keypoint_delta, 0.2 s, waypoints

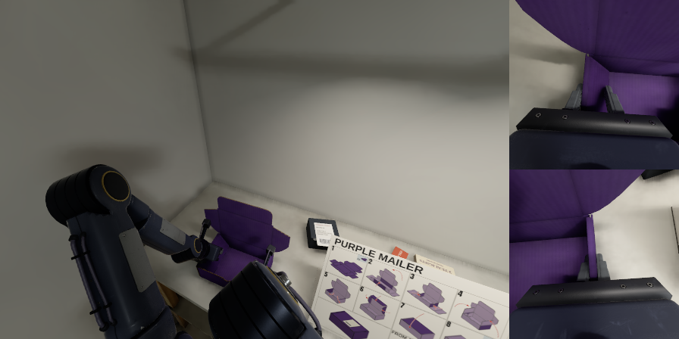R 48 734 370, 20 84 51, 93 0 -37, 9. L -158 709 454, 21 83 53, 93 1 -38, 39. Base. Camera 760, 0 57 82, 100 0 0

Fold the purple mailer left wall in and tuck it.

R500502499505499500497499503 L498506500492500504510500496 B500500500
